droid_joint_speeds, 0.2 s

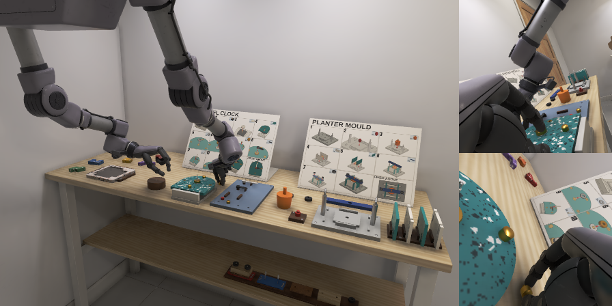R joints 26 0 34 57 -32 -96, 553 -170 18, 27 -2 -96, 63 76 16, 1, tips 15 34 124, 21 57 125, 5 44 68, -11 41 61, -27 39 55. L joints 3 -6 66 76 -68 -90, 379 -19 95, 1 -65 -76, -43 68 -59, 6, tips 15 -32 124, 22 -61 125, 5 -44 74, -11 -40 66, -27 -38 59. Torso joints 790. Base. Camera -583 -695 511, 88 38 -28, 40 -92 2

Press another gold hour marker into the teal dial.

[0.08, 0.04, -0.14, 0.32, -0.10, -0.64, 1.00, 0.000, 0.000, 0.000, 0.000, 0.000, 0.000, 0.000, 0.000, 0.000, 0.000, 0.000, 0.000, 0.000, 0.000, 0.000, 0.00, 0.00, 0.00, 0.00, 0.00, 0.00, 0.94, 0.000, 0.000, 0.000, 0.000, 0.000, 0.000, 0.000, 0.000, 0.000, 0.000, 0.000, 0.000, 0.000, 0.000, 0.000, 0.000, 0.000, 0.000, 0.00]
